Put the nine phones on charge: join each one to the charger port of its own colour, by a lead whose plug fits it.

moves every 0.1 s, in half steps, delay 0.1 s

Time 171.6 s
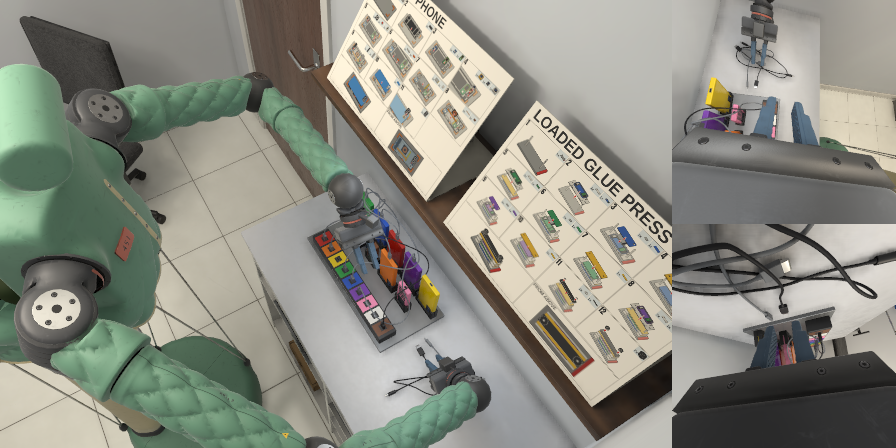C557 R558891388469571564410500457023e480784299 L515828426528571436409499459023e430805566

hold
R491508514
R485520528
R479532537
R480534535
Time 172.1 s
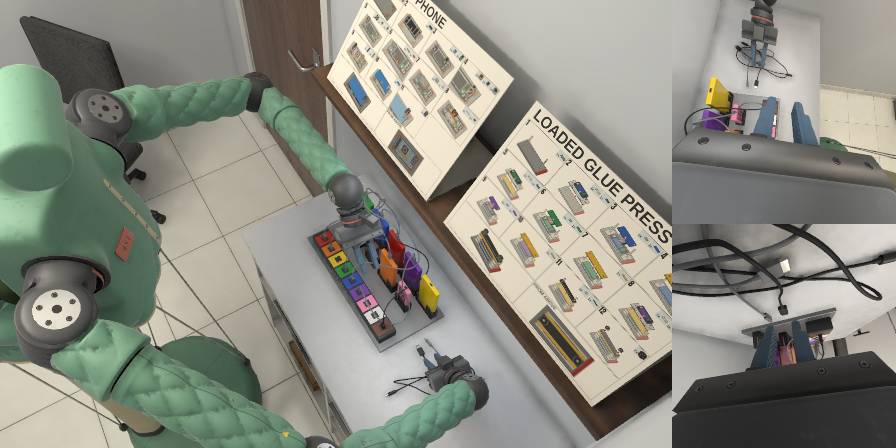C557 R557893391469571564410500457023e480786300 L515828426528571436409499459023e430805566

R482536532
R484534530
R486532525e505532549
R489526517e504526544
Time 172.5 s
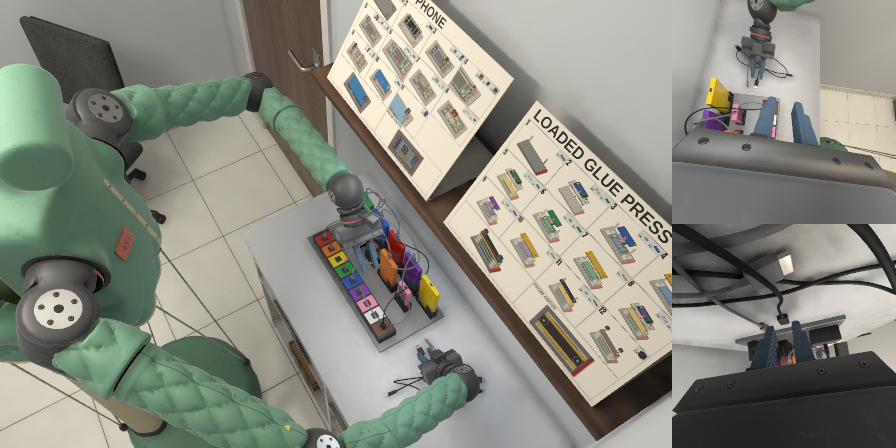C557 R553901397469571564410500457023e480791305 L515828426528571436409499459023e430805566

R494514511501500498500
hold
R495504502
hold
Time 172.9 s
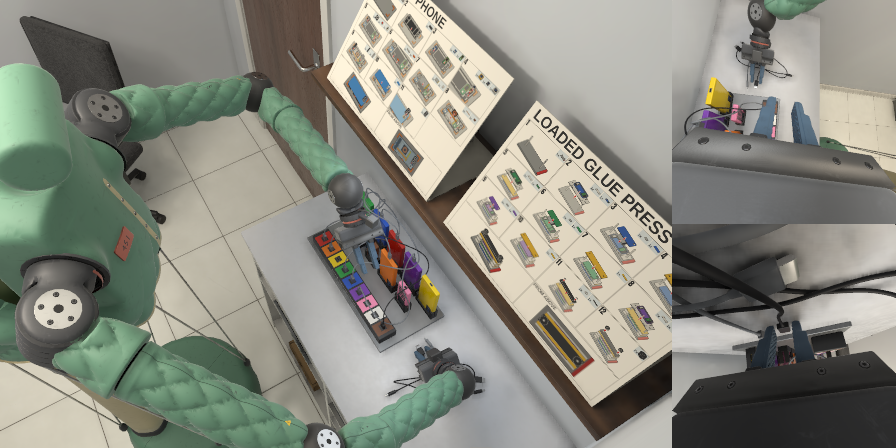C557 R552904399470570564410500457023e480793307 L515828426528571436409499460023e430805566

R495504502498500499477 L498498499500500500519
hold
L497496501
hold
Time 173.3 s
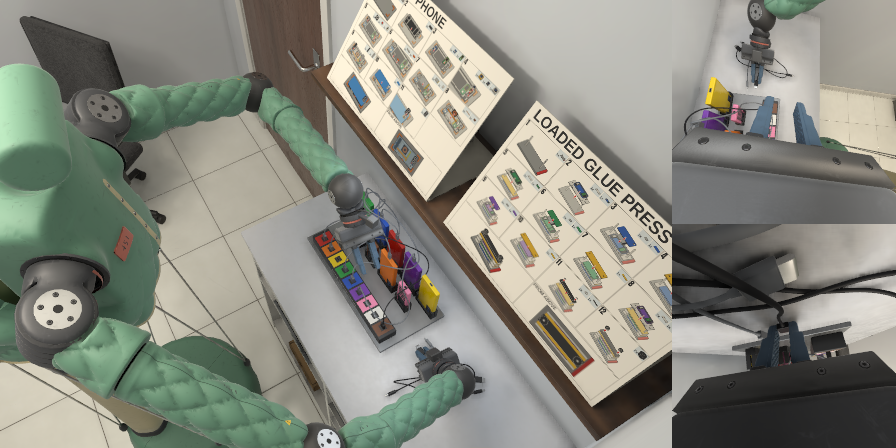C557 R552904399469571564410500457015e480792308 L515828426528571436409499459040e430805566

R497502503 L499498497
R497492501 L500500483
R498476499503502499500 L503504465
R501452498 L506510434500498500500
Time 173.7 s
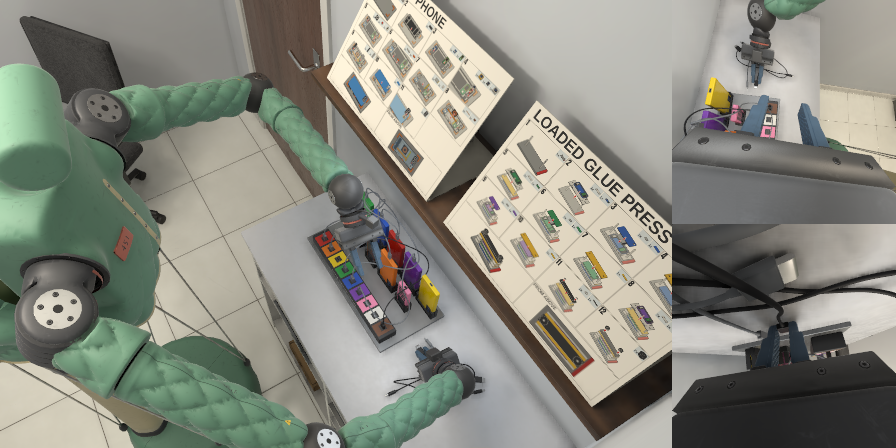C557 R552904399469571563410500457015e480792307 L515829425528571436409499459042e431805565

R499432497e510470491 L508518405
R503408497506500502500e509460486 L510524379
R510392497513502505500e501476481 L510530371502498501500
R531380492527508508500e486514482 L515540375501496498500e554538386
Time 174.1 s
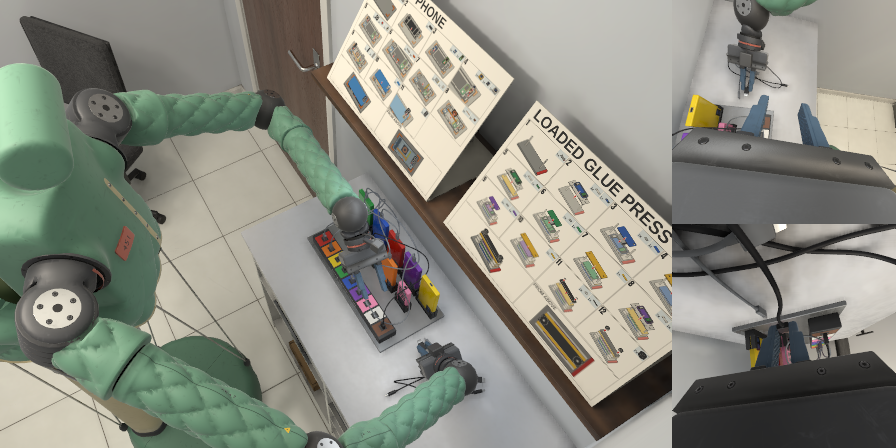C557 R553891400470570565409501458015e481785301 L518833408528571436409499459042e440812551

R551372489537512510500e476548491 L520550379
R560374482544512513500e475570510 L525558400499498497500
R562376483548512514500e477584532 L524562419499498497500
R563378481552512515500e480592552 L519546451
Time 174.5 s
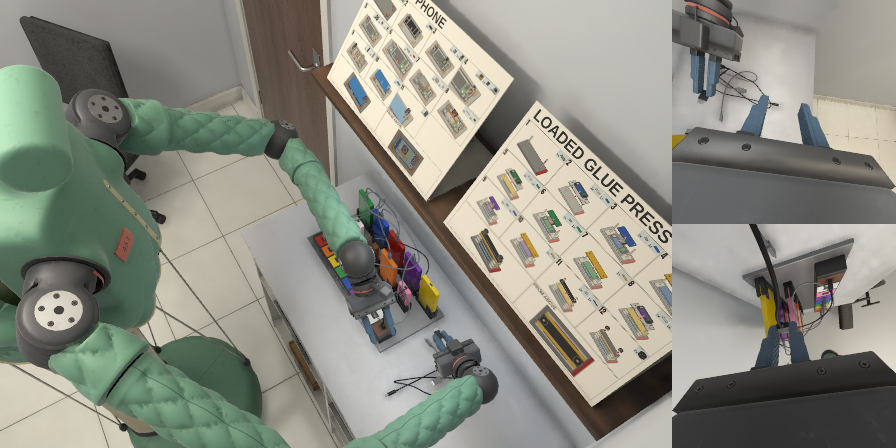C557 R563866397471551581407504464015e476789294 L523843383529571436410499457042e449820530

R562376477556514517500e486592572 L509528478
R555378474557512518500e493586587 L503510497
R549378467561512519500e501574599
R540380464565510520500e504564607
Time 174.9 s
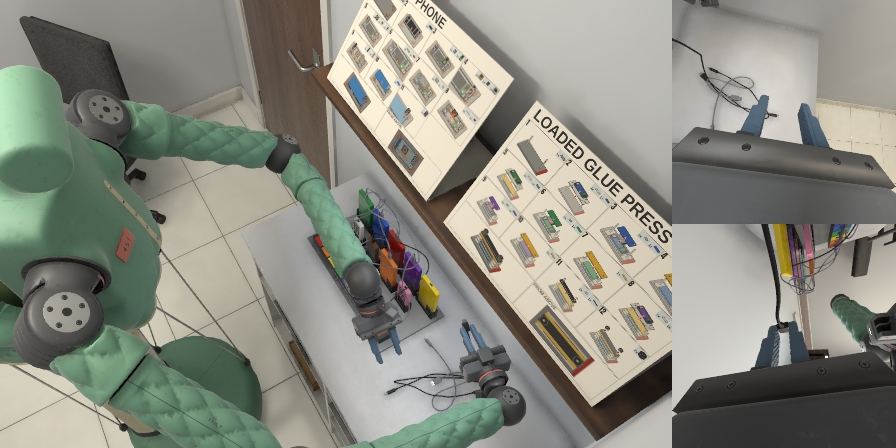C557 R576841392475514596404504474015e470806301 L526850376530571436410500457042e450823522

R535378458571510523500e506556609
R521382457570506524500e503552604
R508380452572504525500e493558602
R486380447571502523500e477566600
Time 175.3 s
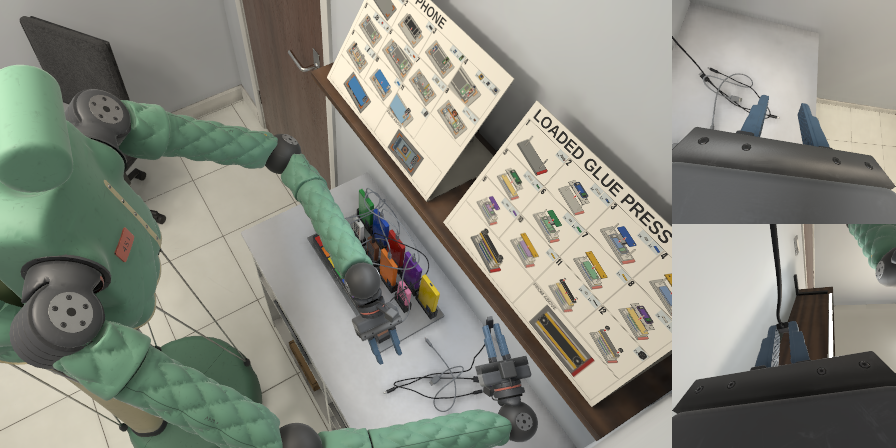C557 R584817383482468593402500481015e467819316 L526851375530571436410500457042e450823522

R463384445567498521500e461574603
R434390447551492517500e453576602
R413398452532488510500e450568586
R400408464510486502500
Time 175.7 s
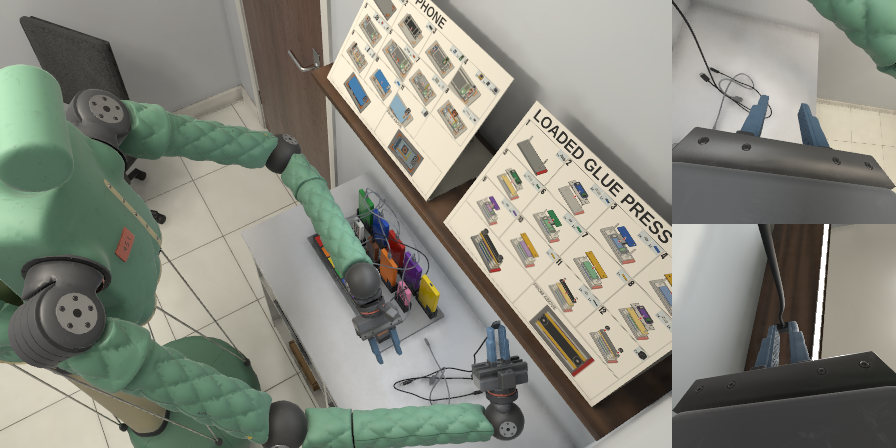C557 R578793372489430571403493478015e456837333 L526850376531571436410500457042e450823522

R394416475490484492500
R392422485470482484500
R393424494455484478500
R401426501445486475500
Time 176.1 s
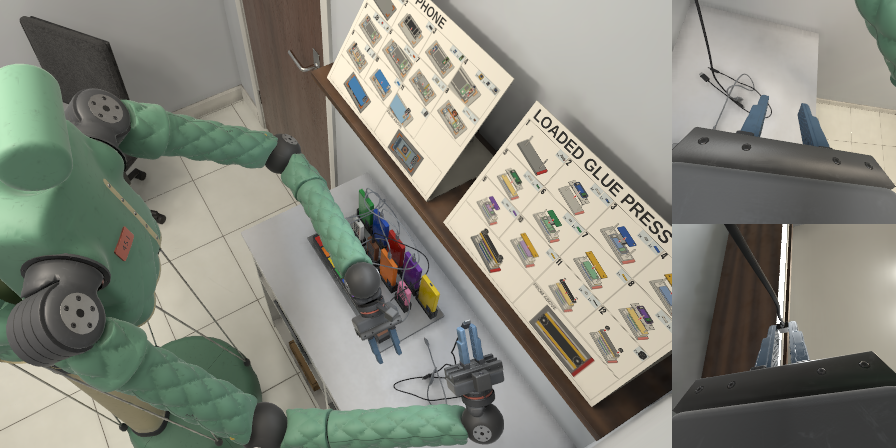C557 R558776366480434572405495469015e446845330 L526850376531571436410500457042e450823522

R412428507440486473500
R418420512434488471500
R429416513434490471500
R442414512442492472500e552390404
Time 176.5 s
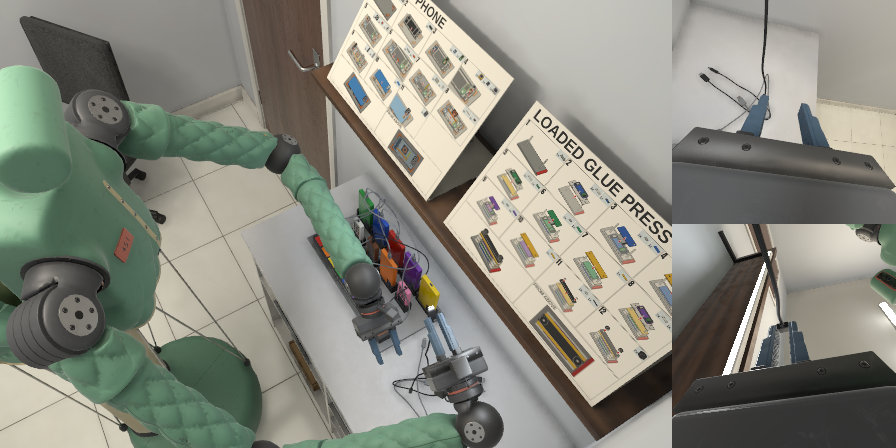C557 R540760366463473589408499461015e449835307 L526850375531571436410500457042e450823522

R453416510450494474500
R466428506464496482500
R477448504478498490500
R488470504489500496500
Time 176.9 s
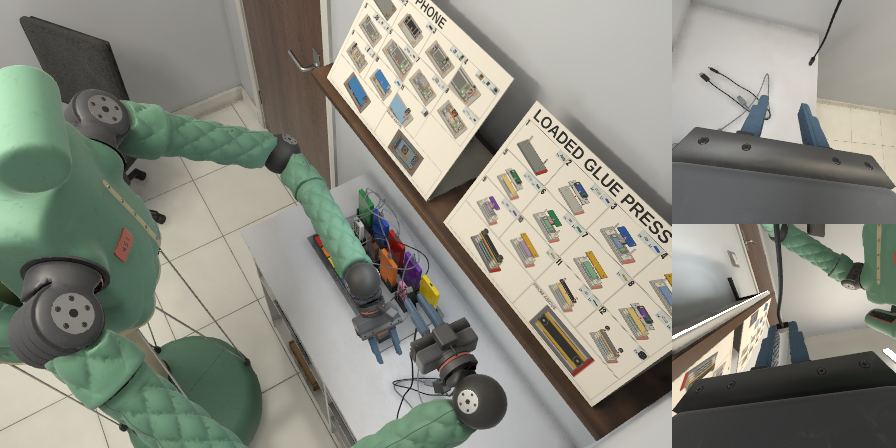C557 R530744367458512590410500457015e457815290 L526850376531571436410500457042e450823522

hold
hold
hold
hold
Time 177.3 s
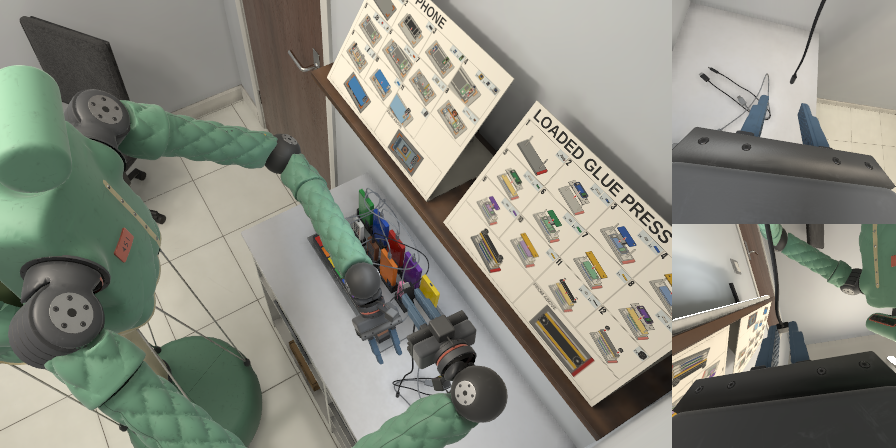C557 R529741367458517589410500457015e459811288 L526850375531571436410500457042e450823522

R494496504
R493496506 L497496503
L496496505
hold
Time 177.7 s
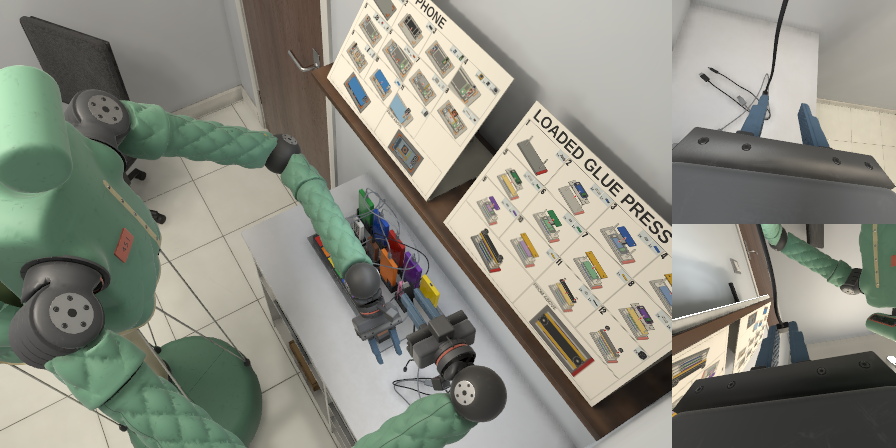C557 R529741367458517589410500457015e459811288 L526850376531571436410500457042e450823522

hold
R497496503
hold
hold
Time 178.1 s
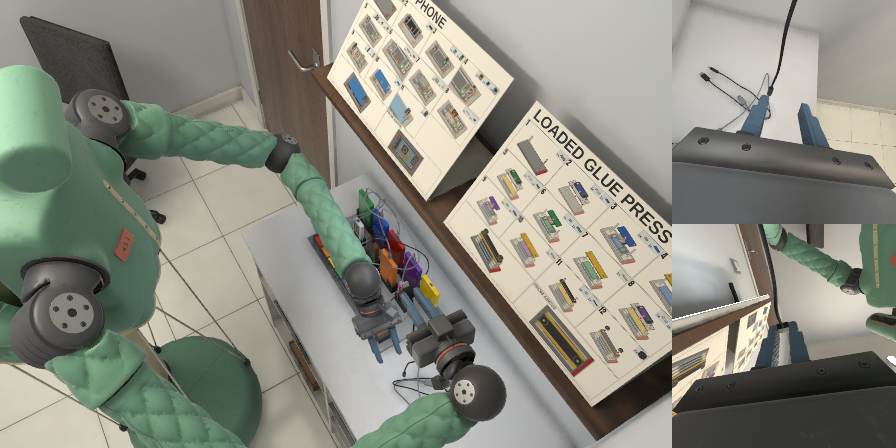C557 R529741368458517589410500457015e459811289 L526850376531571436410500457042e450823522

hold
hold
hold
hold
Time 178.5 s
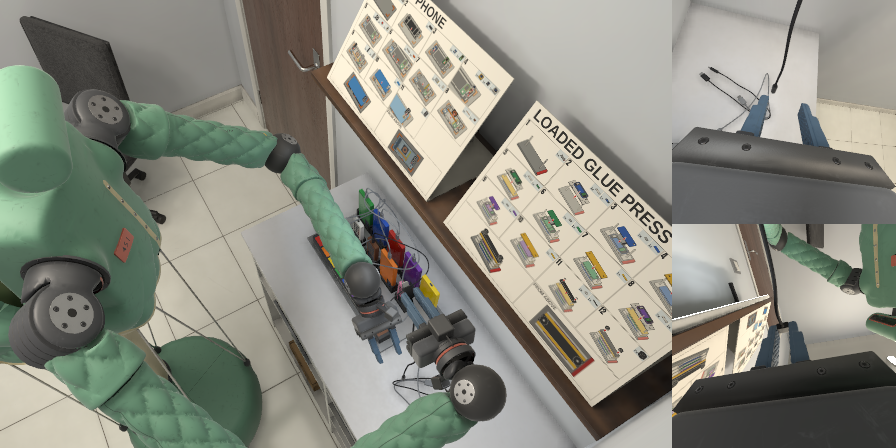C557 R529741368458517589410500457015e459811289 L526850376531571436410500457042e450823522

hold
hold
hold
hold
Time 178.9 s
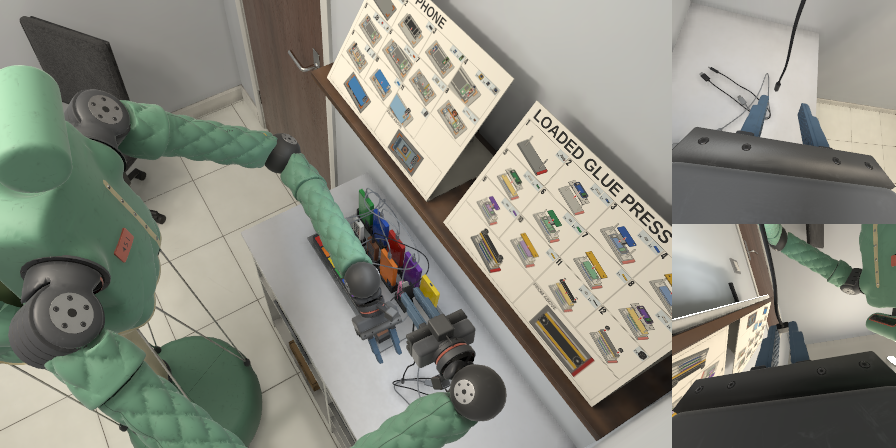C557 R529741368458517589410500457015e459811289 L526850376531571436410500457042e450823522

hold
hold
hold
hold
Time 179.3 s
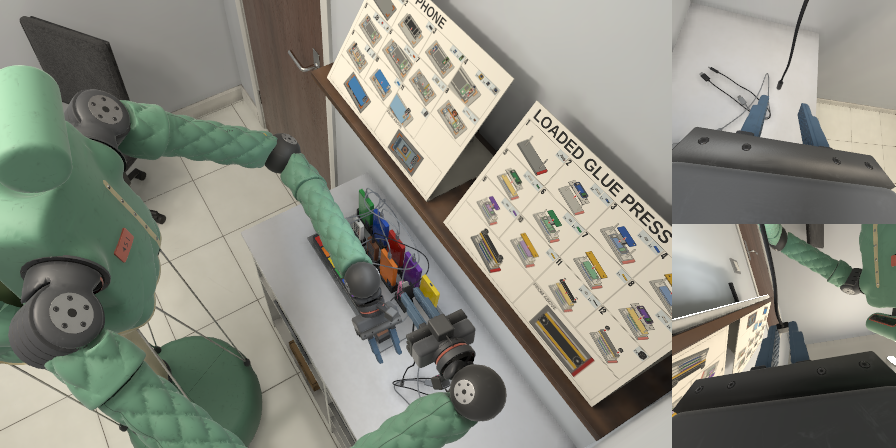C557 R529741368458517589410500457015e459811289 L526850376531571436410500457042e450823522

hold
hold
hold
hold
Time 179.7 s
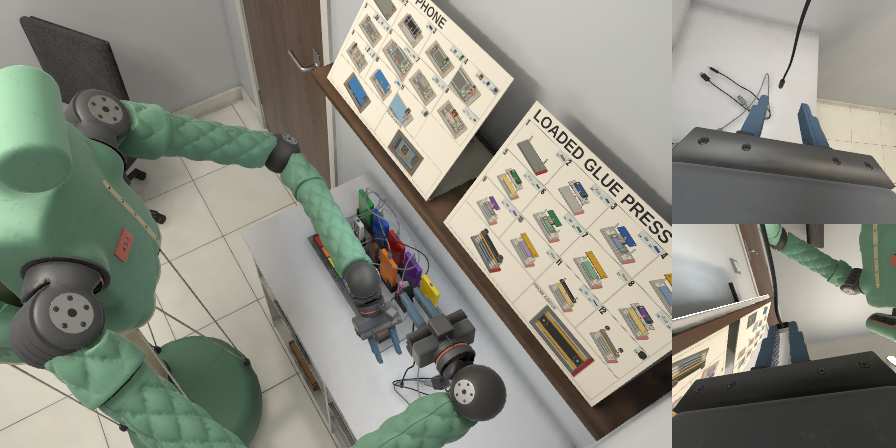C557 R529741368458517589410500457015e459811289 L526850376531571436410500457042e450823522

hold
hold
hold
hold
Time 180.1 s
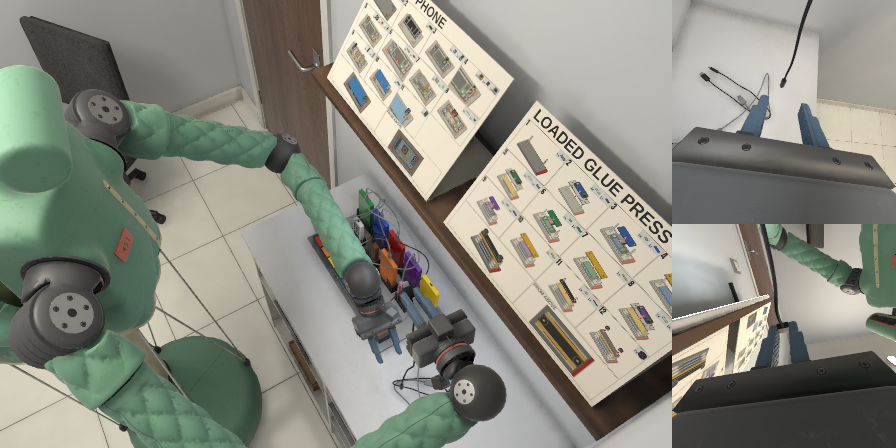C557 R529741368458517589410500457015e459811289 L526850376531571436410500457042e450823522

hold
hold
hold
hold
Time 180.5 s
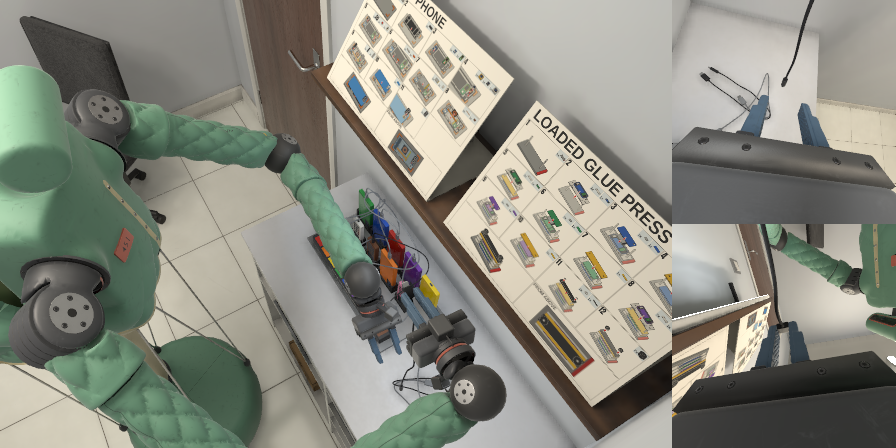C557 R529741368458517589410500457015e459811289 L526850376531571436410500457042e450823522

hold
hold
hold
hold
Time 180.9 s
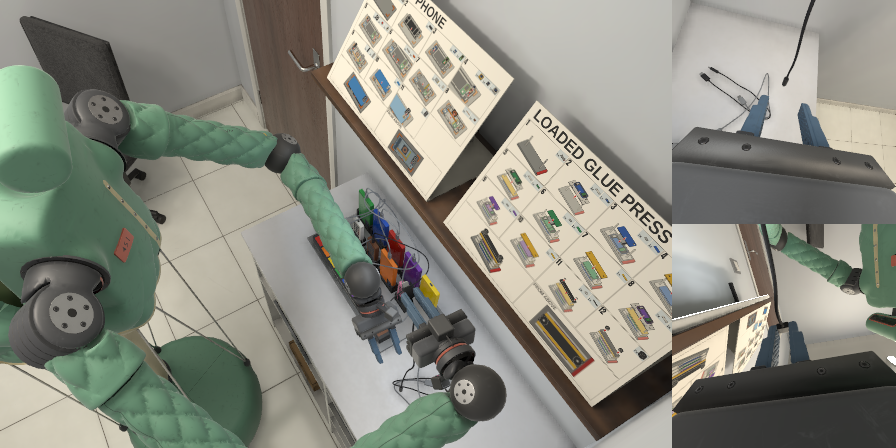C557 R529741368458517589410500457015e459811289 L526850376531571436410500457042e450823522

hold
hold
hold
hold
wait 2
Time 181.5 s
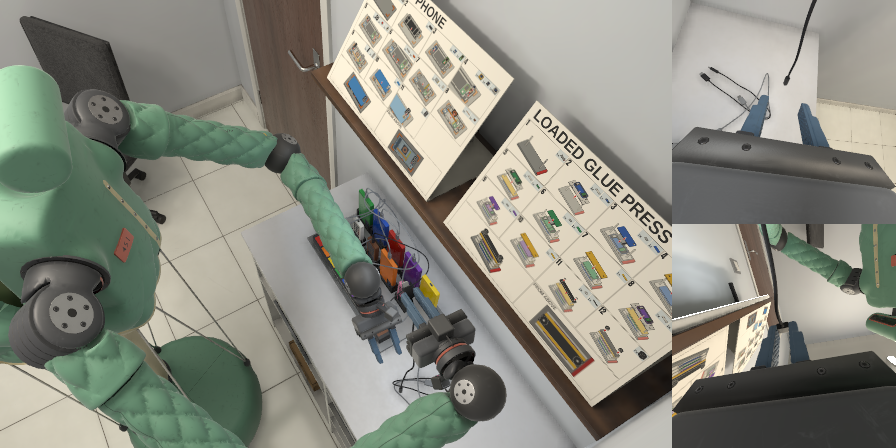C557 R529741368458517589410500457015e459811289 L526850376531571436410500457042e450823522

hold
L502510484
L509524465499500497500
L513534454499502497500
L517538455499502497500
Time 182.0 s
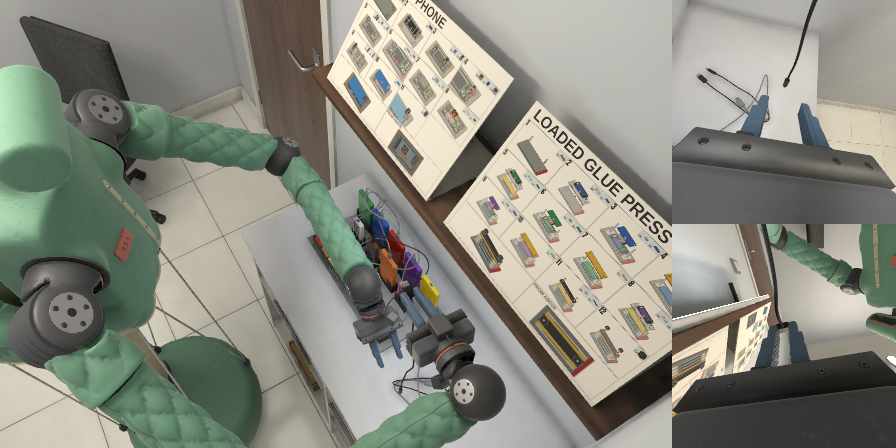C557 R528741368458517589410500457015e459811288 L527853372531570436410500457042e450824519

L516536457
L515536461
L511530466
L508526473
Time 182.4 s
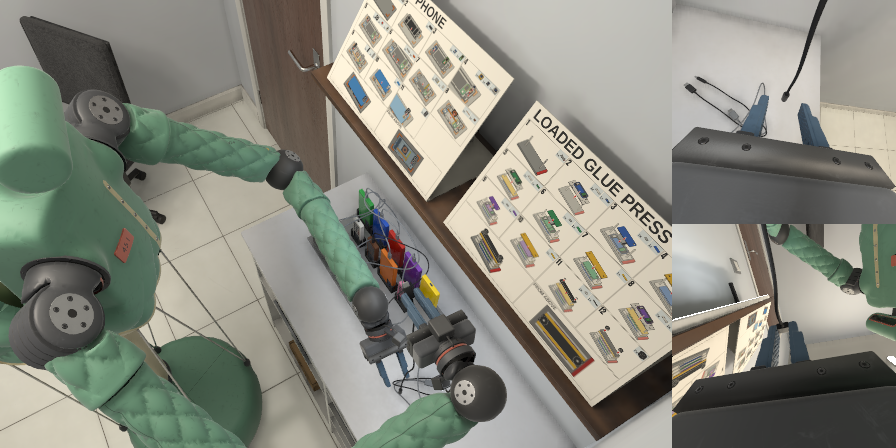C557 R529741368458517589410500457015e459811289 L531861363531570435409501458042e452827509

R497496503 L503514486
hold
hold
L497496501
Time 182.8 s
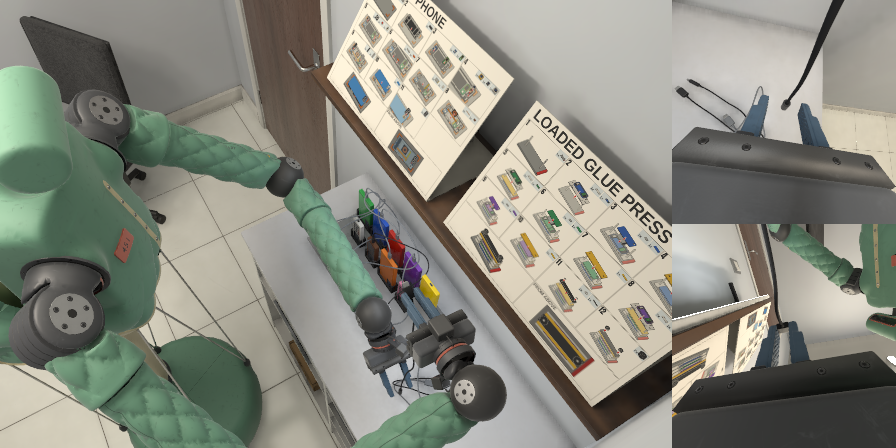C557 R529741368458517589410500457015e459811289 L532865359531570436409501458042e452828505

L497496501498500499460
L497496501498500499460
L497496501500500500460
L497496501500500500460
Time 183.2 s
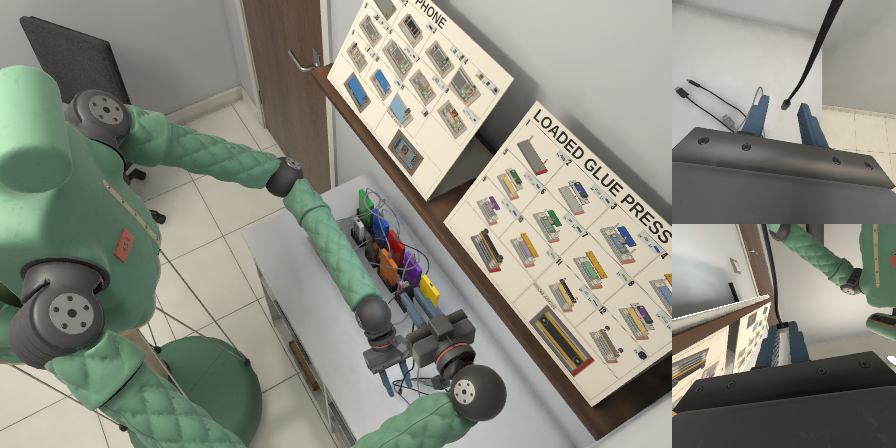C557 R529741368458517589410500457015e459811289 L532865359531569435409501458030e452829505

hold
hold
R496498505 L497494503
R493508512498500495500 L495486513
R491522524495504490500 L494474528
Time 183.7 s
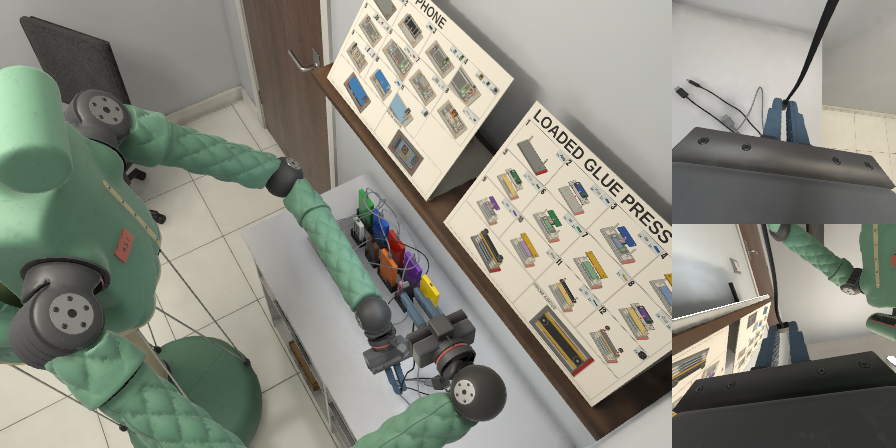C557 R529741368458517589410500457015e459811289 L532865359531569435409501458008e452828505

R485550546488508481500 L488452553500496500500
R480576563480510469500 L485436580501494503500
R477592572473510458500e481524504 L481424600501492503500e493470581
R477596572470508450500 L481424611501490503500e488468587
